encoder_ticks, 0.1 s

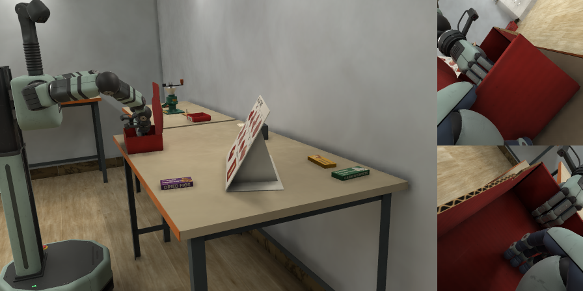R joints 102 27 56 93 24 -22 -104, 475 -36 15, 0 1 -100, 0 100 1, 49, tips 12 8 105, 18 70 105, 4 70 105, -11 71 102. L joints 100 45 51 91 14 -37 -118, 480 132 17, 2 -23 -97, 2 97 -23, 14, tips 12 -25 104, 18 -51 104, 4 -53 104, -10 -53 102. Torso joints 658. Base. Camera 279 -1932 470, 29 93 -25, 95 -31 -5
3205,2358,2680,3109,2317,1799,859,49,12,8,105,18,70,105,4,70,105,-11,71,102,3182,2558,2633,3086,2211,1625,706,14,12,-25,104,18,-51,104,4,-53,104,-10,-53,102,658,0,0,2048

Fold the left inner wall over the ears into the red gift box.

3191,2357,2680,3098,2308,1793,855,35,13,15,105,18,70,105,4,71,105,-11,71,102,3178,2551,2628,3079,2216,1624,710,11,12,-29,104,18,-50,104,4,-53,104,-10,-53,102,656,0,0,2048
